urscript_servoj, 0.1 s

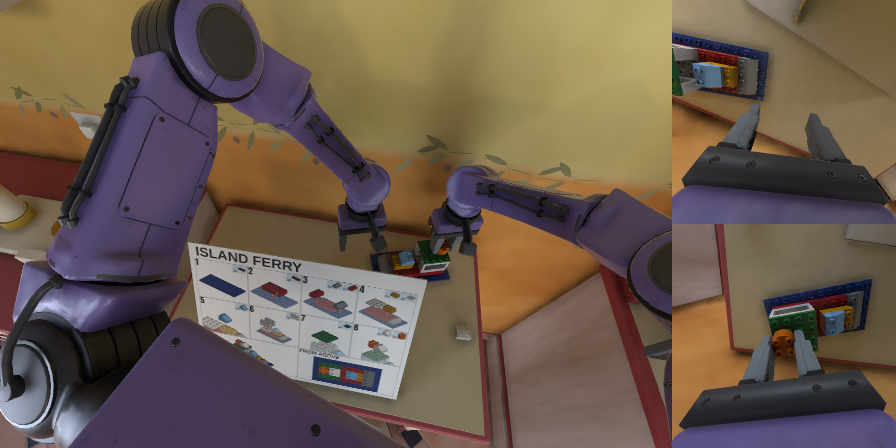R joints 102 -4 39 62 -32 -64 30, 569 -19 99, 0 -1 -100, -56 83 -1, 30. L joints 125 9 20 103 -34 -37 88, 477 161 112, 0 0 -100, -56 83 0, 65. Torso joints 834. Base. Camera 114 33 739, 51 26 -82, 46 -89 0
servoj([1.7767, -0.0700, 0.6849, 1.0810, -0.5530, -1.1214, 0.5233]) # right
rq_move(173) # right
servoj([2.1843, 0.1556, 0.3525, 1.8013, -0.5909, -0.6529, 1.5285]) # left
rq_move(79) # left
set_torso([0.834])
set_base([0.000, 0.000, 0.0000])

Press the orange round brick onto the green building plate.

servoj([1.7545, -0.0764, 0.6787, 1.0621, -0.5576, -1.1126, 0.5153]) # right
rq_move(202) # right
servoj([2.1799, 0.1568, 0.3538, 1.7949, -0.5886, -0.6573, 1.5261]) # left
set_base([0.000, 0.000, -0.0001])
